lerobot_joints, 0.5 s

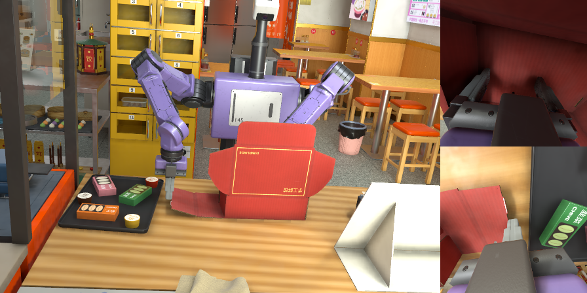R joints 129 37 30 90 -36 -72 43, 550 -299 36, 0 -2 -100, 7 -100 2, 0. L joints 124 3 38 86 -25 -63 70, 522 44 15, 0 0 -100, 6 -100 0, 93. Torso joints 624. Base. Camera 1853 -227 650, -95 6 -32, 3 100 8
{"right_j1.pos": 129.1, "right_j2.pos": 36.9, "right_j3.pos": 29.6, "right_j4.pos": 89.9, "right_j5.pos": -35.8, "right_j6.pos": -72.4, "right_j7.pos": 43.4, "right_grip.pos": 0, "left_j1.pos": 123.9, "left_j2.pos": 3.5, "left_j3.pos": 38.1, "left_j4.pos": 85.9, "left_j5.pos": -25.0, "left_j6.pos": -62.9, "left_j7.pos": 69.5, "left_grip.pos": 99, "t1.pos": 623.8, "forward.pos": 0.0, "left.pos": 0.0, "turn_left.pos": 0.0}

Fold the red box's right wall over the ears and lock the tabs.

{"right_j1.pos": 132.5, "right_j2.pos": 33.0, "right_j3.pos": 31.1, "right_j4.pos": 90.4, "right_j5.pos": -32.5, "right_j6.pos": -77.0, "right_j7.pos": 48.3, "right_grip.pos": 0, "left_j1.pos": 122.6, "left_j2.pos": 2.6, "left_j3.pos": 37.4, "left_j4.pos": 85.2, "left_j5.pos": -25.4, "left_j6.pos": -62.5, "left_j7.pos": 69.6, "left_grip.pos": 100, "t1.pos": 622.6, "forward.pos": -0.1, "left.pos": 0.0, "turn_left.pos": 0.0}
